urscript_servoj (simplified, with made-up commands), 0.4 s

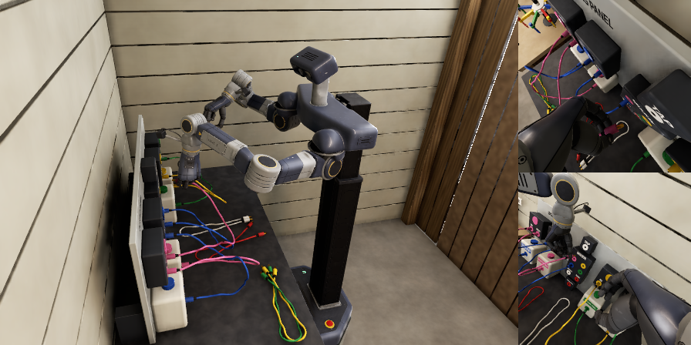R joints 59 97 -45 119 86 -86 52, 425 -141 406, 17 22 -96, 95 23 22, 24, tips 15 27 124, 24 66 126, 6 66 125, -10 40 66, -21 39 60. L joints 23 103 -78 69 90 -99 135, 577 79 311, 12 -59 -80, -14 -81 57, 9, tips 15 -35 124, 24 -60 125, 6 -58 125, -10 -42 56, -22 -42 51. Torso joints 599. Base. Camera 600 1242 1014, -22 -83 -51, -97 25 2
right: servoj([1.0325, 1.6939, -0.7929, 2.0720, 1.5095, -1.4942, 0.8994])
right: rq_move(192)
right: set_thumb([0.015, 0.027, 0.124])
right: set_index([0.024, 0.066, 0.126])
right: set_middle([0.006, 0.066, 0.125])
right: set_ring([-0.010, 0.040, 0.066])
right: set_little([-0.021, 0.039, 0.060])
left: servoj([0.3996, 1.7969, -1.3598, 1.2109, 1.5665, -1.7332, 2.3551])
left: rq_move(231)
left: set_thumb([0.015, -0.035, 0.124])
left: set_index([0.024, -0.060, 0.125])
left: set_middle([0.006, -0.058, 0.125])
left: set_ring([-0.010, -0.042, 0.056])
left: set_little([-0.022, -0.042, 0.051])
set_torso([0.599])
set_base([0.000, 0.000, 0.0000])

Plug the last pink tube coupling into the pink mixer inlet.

right: servoj([1.0326, 1.6927, -0.7947, 2.0729, 1.5079, -1.4932, 0.8995])
right: rq_move(191)
right: set_ring([-0.010, 0.041, 0.066])
left: servoj([0.4374, 1.7403, -1.3797, 1.2754, 1.5014, -1.6636, 2.6023])
left: rq_move(255)
left: set_thumb([0.017, -0.051, 0.119])
left: set_index([0.022, -0.052, 0.123])
left: set_middle([0.005, -0.049, 0.122])
left: set_ring([-0.011, -0.042, 0.056])
left: set_little([-0.022, -0.041, 0.051])
set_base([0.000, 0.000, -0.0002])
